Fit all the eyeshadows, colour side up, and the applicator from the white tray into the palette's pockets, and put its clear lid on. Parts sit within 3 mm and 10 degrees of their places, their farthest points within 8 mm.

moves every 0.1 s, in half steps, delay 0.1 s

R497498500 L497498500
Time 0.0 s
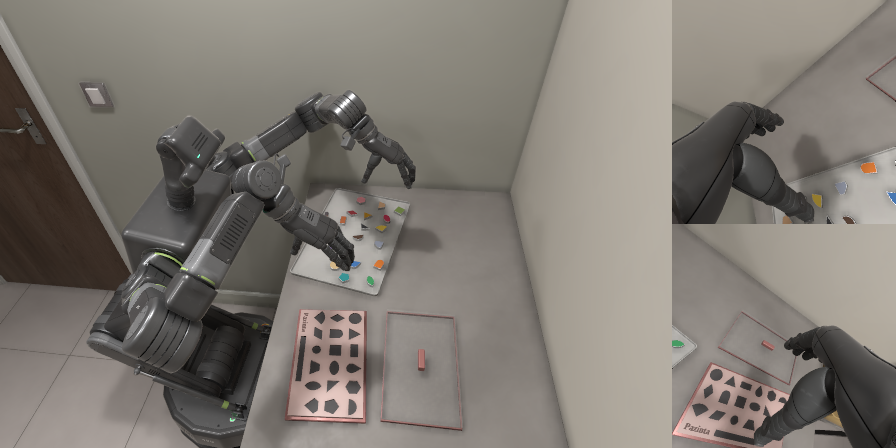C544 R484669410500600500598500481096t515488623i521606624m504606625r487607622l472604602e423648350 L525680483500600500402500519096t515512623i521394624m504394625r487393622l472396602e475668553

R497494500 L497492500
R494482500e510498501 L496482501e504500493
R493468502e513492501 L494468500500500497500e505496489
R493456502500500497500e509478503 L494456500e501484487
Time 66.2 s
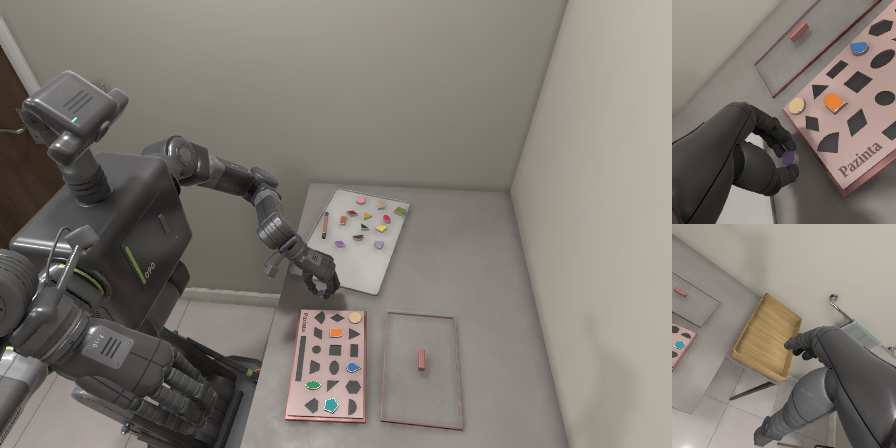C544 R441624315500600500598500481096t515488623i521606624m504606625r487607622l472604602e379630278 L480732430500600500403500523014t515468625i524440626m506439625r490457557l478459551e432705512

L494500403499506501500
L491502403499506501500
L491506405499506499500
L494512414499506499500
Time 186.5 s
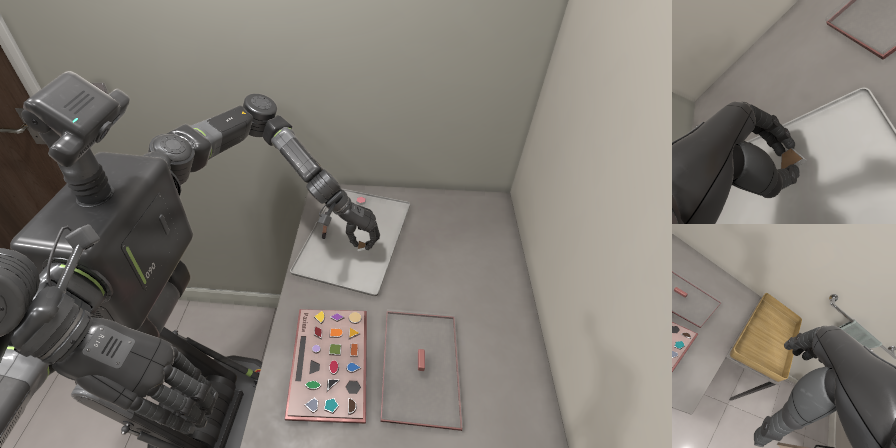C544 R441624316500600500598500481096t515488623i521606624m504606625r487607622l472604602e379630278 L507732473500600500401500514018t515470624i524436625m506437626r490458556l478459551e435660538

L462498389499498501500
L464498390499498501500
L462500392500496500500
L462500392e558538425
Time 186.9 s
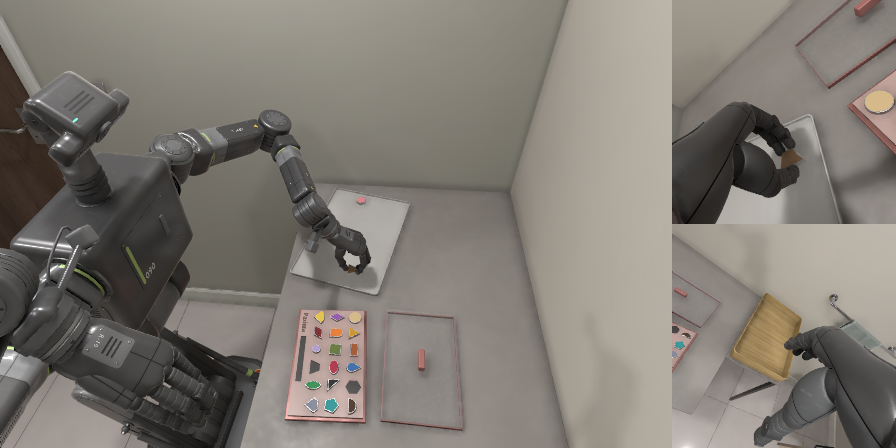C544 R441624316500600500598500481096t515488623i521606624m504606625r487607622l472604602e379630278 L500732451500600500401500512018t515470624i524436625m506437626r490457556l478458551e446668528

L462498392500498500500e558536417
L462498392500498500500e555536408
L461500393e548538401
L461498393500496500500e542536396
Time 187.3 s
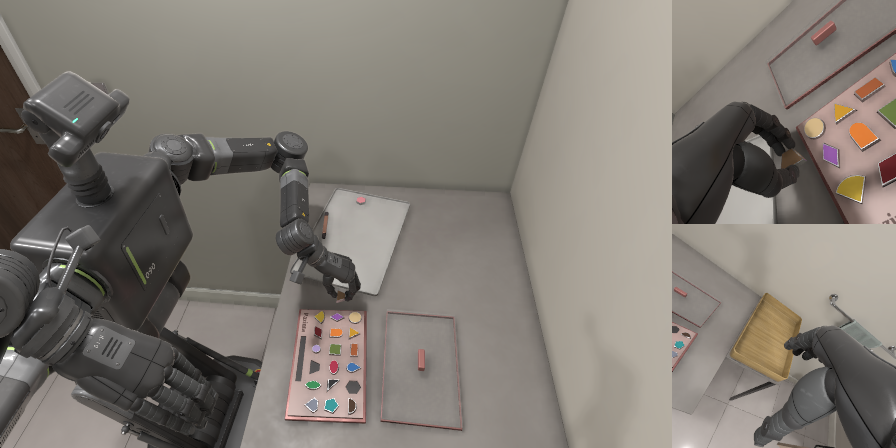C544 R441624315500600500598500481096t515488623i521606624m504606625r487607622l472604602e379630278 L492732428500600500400500510018t515470624i524436625m506437626r490457556l478458551e457676512

L461500393e536534390
L461500390499496501500e529532386
L461500393e519528385
L463504400500498500500e509524389
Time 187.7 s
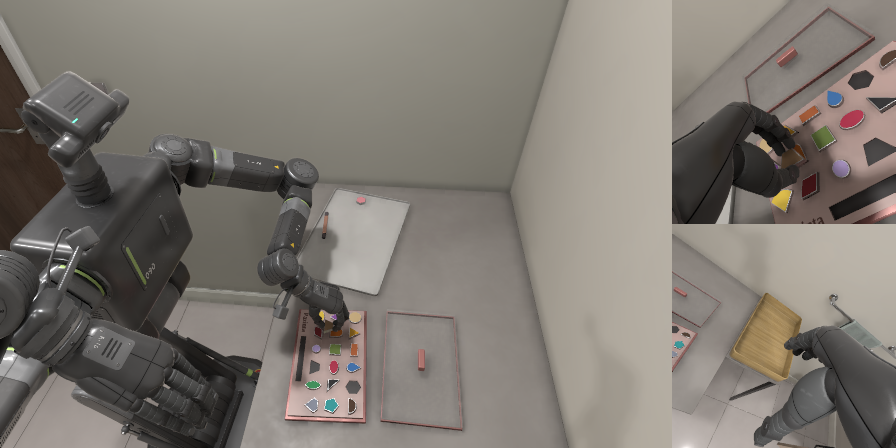C544 R441624315500600500598500481096t515488623i521606624m504606625r487607622l472604602e379630278 L484732406500600500400500507018t515470624i524436625m506437626r490457556l478458551e465683490

L466510409500498500500e502522397
L475516428e496518418
L482524449500498500500
L490524473
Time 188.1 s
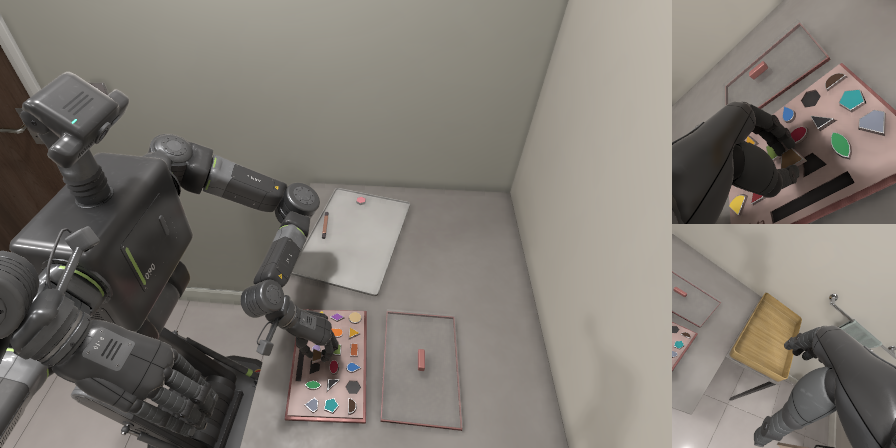C544 R441624315500600500598500481096t515488623i521606624m504606625r487607622l472604602e379630278 L478734389500600500400500506018t515470624i524436625m506437626r490457556l478458551e466688469

L496520490
L500510500
hold
hold
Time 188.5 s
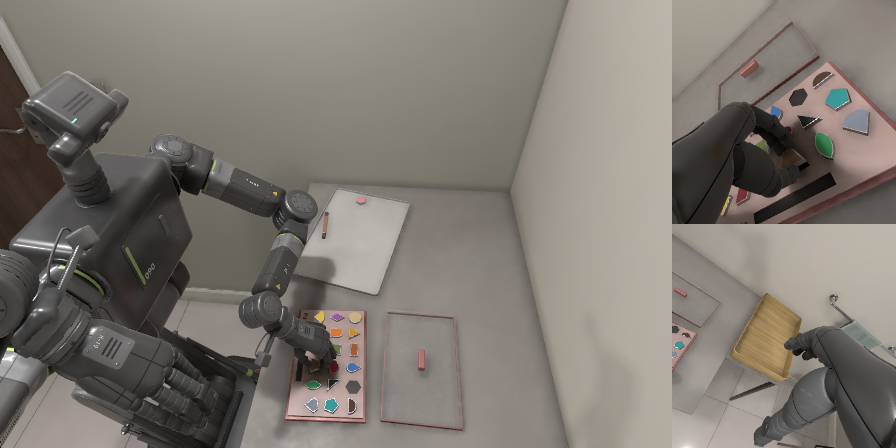C544 R441624315500600500598500481096t515488623i521606624m504606625r487607622l472604602e379630278 L477739385500600501400500505018t515470624i524436625m506437626r490457556l478458551e464690465

hold
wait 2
L500498506
hold
hold
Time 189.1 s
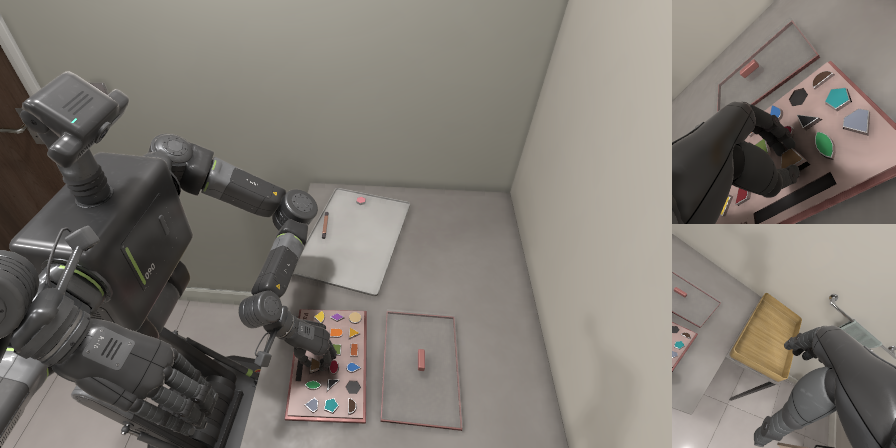C544 R441624315500600500598500481096t515488623i521606624m504606625r487607622l472604602e379630278 L477739386500600500400500505018t515470624i524436625m506437626r490457556l478458551e464690466

hold
L496500501
L494500503500502500500
L494502503
L497506503
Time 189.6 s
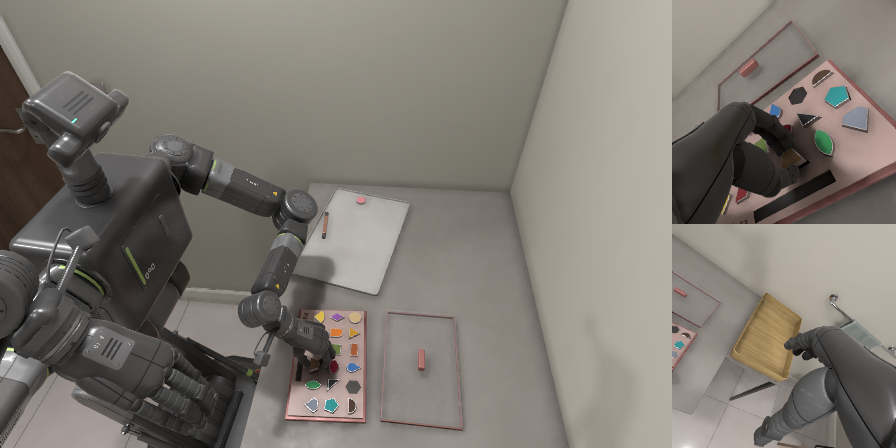C544 R441624315500600500598500481096t515488623i521606624m504606625r487607622l472604602e379630278 L477739386500600500400500506018t515470624i524436625m506437626r490457556l478458551e464690466

L500508503
L500506503t501494499m500504499
Lt500498500i500501500m500501500
Lt500501500i500499500m500499500
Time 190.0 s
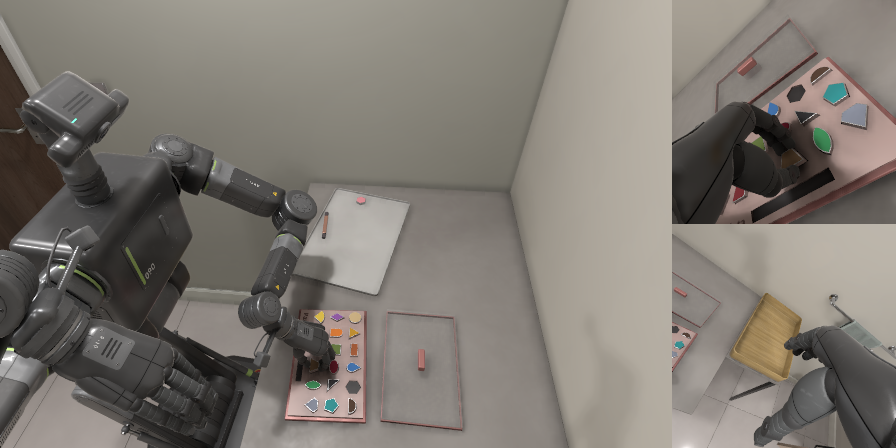C544 R441624315500600500598500481096t515488623i521606624m504606625r487607622l472604602e379630278 L476741386500600500400500506018t515470625i524437625m507437626r490457556l478458551e464691466

L499500501i500498500
Lt500502500i500498500m500498500
Lt500502500i500497500m500497500
Lt500503500m500497500
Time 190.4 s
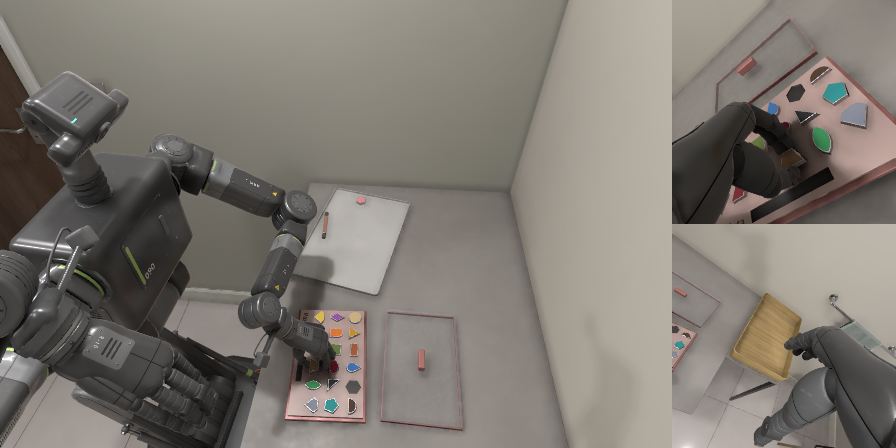C544 R441624315500600500598500481096t515488623i521606624m504606625r487607622l472604602e379630278 L476741386500600500400500506022t515471625i524434625m507435626r490457556l478458551e464691466

Lm500497500
Lt500503500
Lm500498500
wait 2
Lm500501500
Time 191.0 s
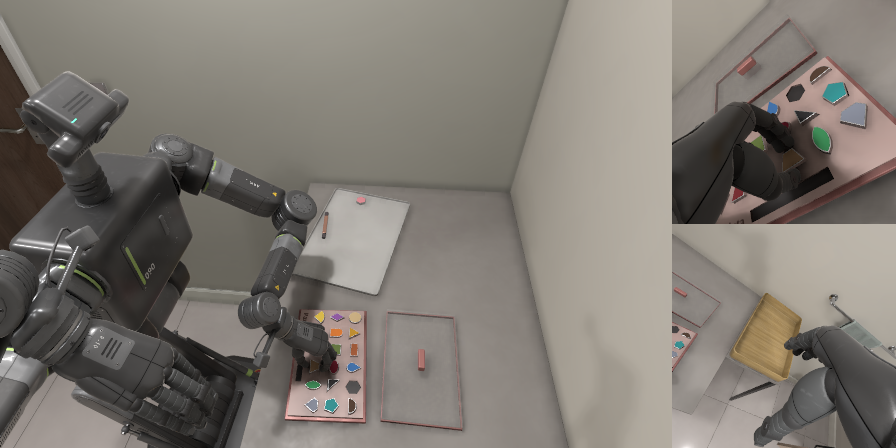C544 R441624315500600500598500481096t515488623i521606624m504606625r487607622l472604602e379630278 L476741386500600500400500506027t515474624i524432626m507432625r490457556l478458551e464691466

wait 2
L500488503t501507500i500494500m500494500r500500503l500501503
L502476507t501508500m500493500r500501504
L506464523499502499500t500505500m500495500r500502507l501502506
L511462544t500501500l500501503e514476541
L516470573500502500500t500499500r499500504e511474572
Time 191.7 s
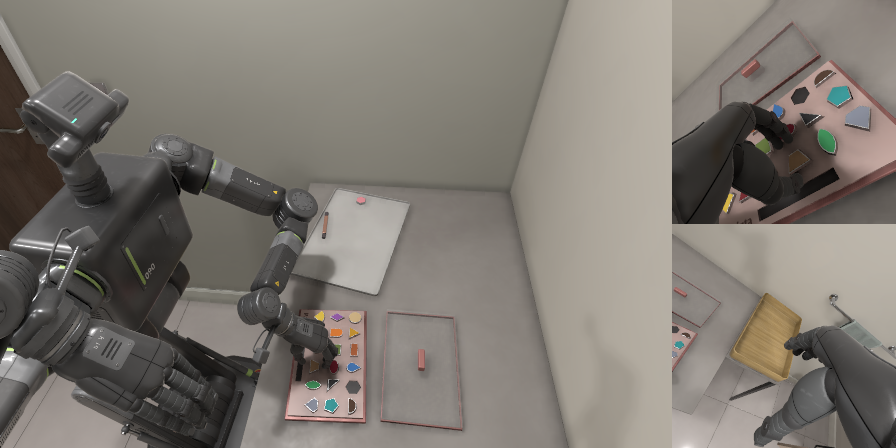C544 R441624315500600500598500481096t515488623i521606624m504606625r487607622l472604602e379630278 L477737387500600500400500507040t515481624i524427626m507426626r490459560l478460554e465690468

L520480594r500500502l500500502e502476593
L523490606500502500500t500499500r500500502e491478608
L523494608e481476612
L522498610500502500500r500500502l500500502e474472614
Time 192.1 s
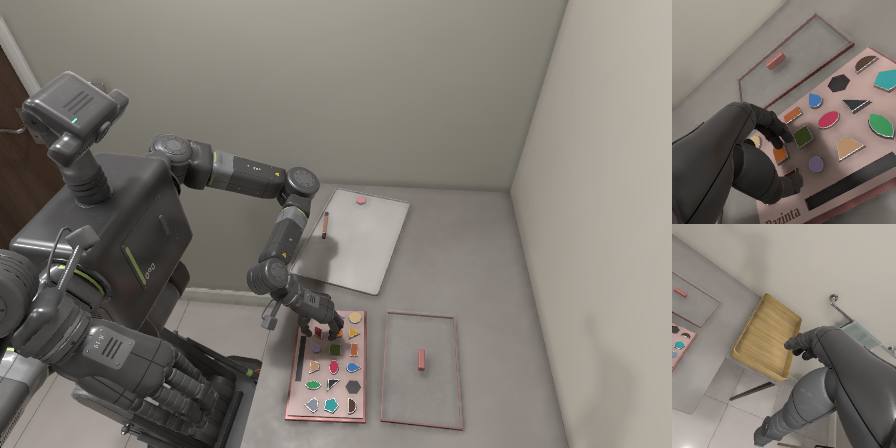C544 R441624315500600500598500481096t515488623i521606624m504606625r487607622l472604602e379630278 L481732405500600500400500508039t515480624i524427626m507426626r490459564l478460557e465684486

L522498610e465468611
L525498610500502500500e457464608
L525498610500502500500e448460606
L525500613500502500500l501501501e443456600
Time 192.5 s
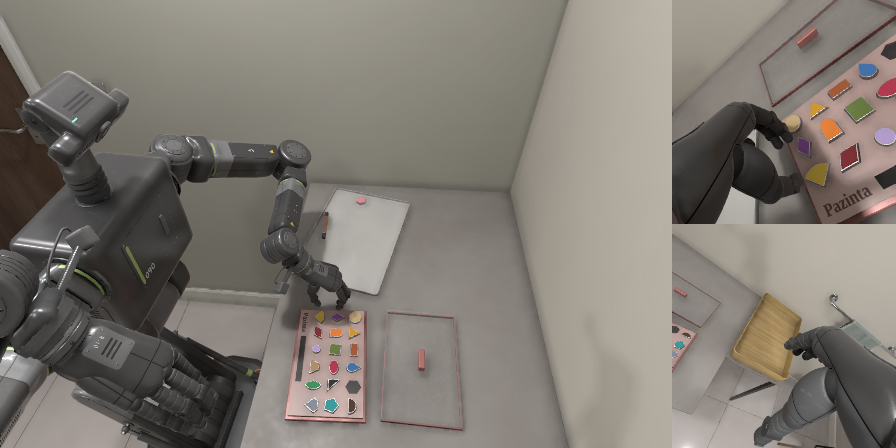C544 R441624315500600500598500481096t515488623i521606624m504606625r487607622l472604602e379630278 L485732424500600500400500509038t515480624i524427626m507426626r490459566l478460559e458678509

L523500611500502500500
L523500611
L525498610500502500500
L525500610
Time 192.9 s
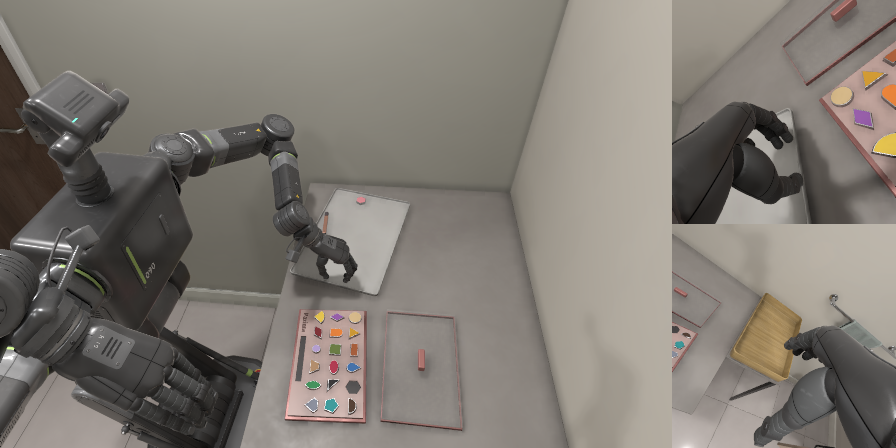C544 R441624315500600500598500481096t515488623i521606624m504606625r487607622l472604602e379630278 L490732449501600500401501511038t515480624i524427626m507426626r490459566l479461560e445669528

L523500611500502500500
L525500610500502500500
L525498610500502500500
L525498610500502500500
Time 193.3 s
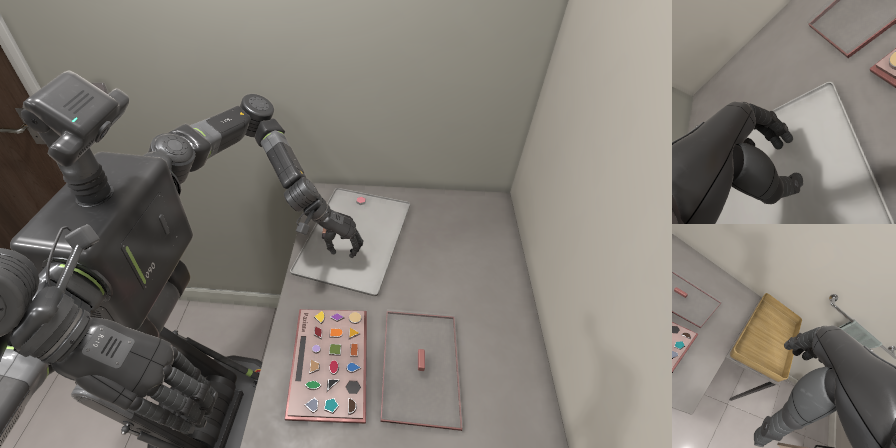C544 R441624316500600500598500481096t515488623i521606624m504606625r487607622l472604602e379630278 L494732469500600500401501512038t515480624i524427626m507426626r490459566l479461560e431660540

L525500610
L525500610500502500500
L525500610
L525498610501502501500
